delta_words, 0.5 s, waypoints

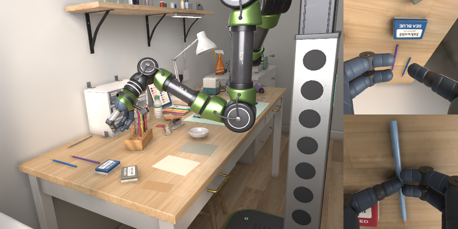R 427 444 1902, 0 100 0, -45 0 -89, 0, tips 0 -7 129, 12 8 131, -12 8 131. L -213 312 900, -42 91 5, -41 -14 -90, 17, tips 0 17 130, 12 -16 131, -12 -17 131. Base. Camera 1188, -2 28 96, 100 6 0

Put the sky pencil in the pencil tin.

R up 25 near 10 cw 1t500514490i500488492m500488492 L down 1 open 1t500500500i500499500m500500500 B500500500
